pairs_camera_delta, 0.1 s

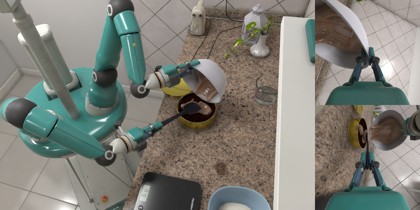R 1 82 1025, 75 -37 55, 12 -75 -65, 7. L 145 -152 1022, 90 -40 19, -24 -80 -55, 6. Camera 989, -9 -62 -78

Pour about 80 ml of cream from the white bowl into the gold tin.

R: position x=+5 y=+9 z=+3 rotation rx=+0.0 ry=+0.0 rz=+0.1 grip=-6 | L: position x=+9 y=-13 z=+0 rotation rx=+0.0 ry=+0.2 rz=-0.2 grip=-6
